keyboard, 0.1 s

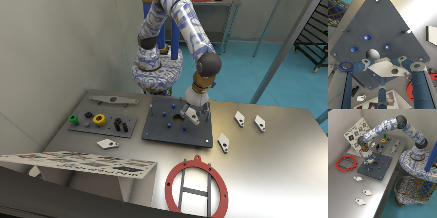R 112 492 444, -8 99 14, 17 16 -97, 47, tips 0 -30 146, 27 16 146, -29 17 146. Base. Camera 620, -1 73 68, 100 1 0

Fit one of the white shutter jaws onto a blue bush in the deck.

> a9 f8 s4 q1 x15
